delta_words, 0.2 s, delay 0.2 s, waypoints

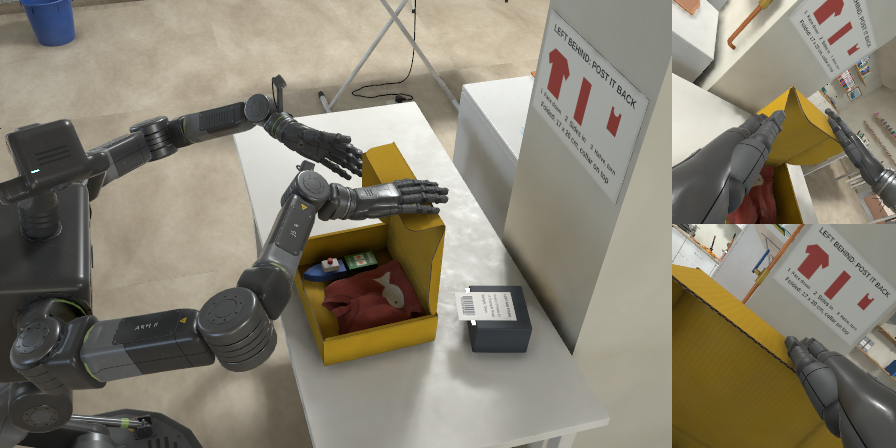R 121 942 1076, 46 88 13, 84 -48 26, 29, tips 52 104 75, 26 143 97, 4 153 102, -18 145 97, -41 121 88. L -31 933 1245, 12 8 -99, -98 -17 -13, 28, tips 56 -104 75, 27 -143 97, 4 -150 106, -18 -144 98, -40 -123 85. Base. Camera 1187, 0 66 75, 100 0 0

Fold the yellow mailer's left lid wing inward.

R left 9 up 21 near 4 tipnear 2 tipleft 8 open 1t498499501i500500500m500500500r500500500l503488510 L right 10 up 1 away 24 cw 3 tipright 1 close 1t499500501i500500500m501498498r500500500l500501500 B500500500
